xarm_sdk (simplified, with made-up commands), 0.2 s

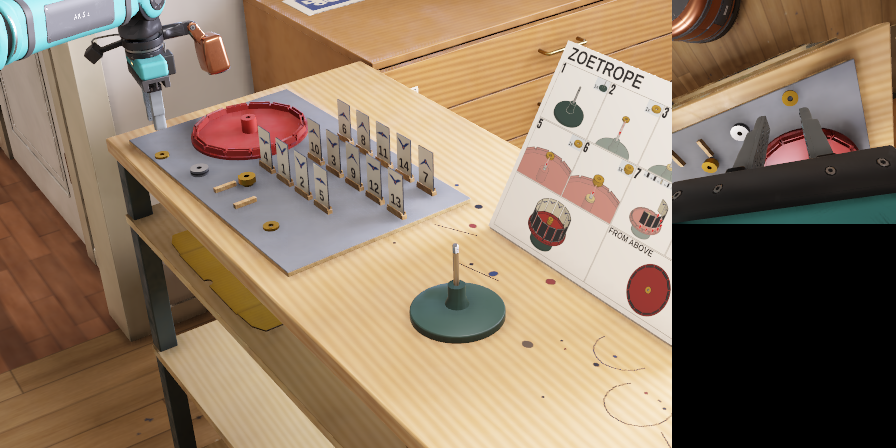R 516 448 88, 0 0 -100, 0 100 0, 36. Camera 178 -1332 888, 30 81 -51, 92 -39 -8
arm.set_servo_cartesian([515.9, 448.0, 88.4, -179.7, -0.1, -180.0])
arm.set_gripper_position(281)

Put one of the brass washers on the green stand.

arm.set_servo_cartesian([516.2, 456.7, 53.8, -180.1, -0.1, -180.0])
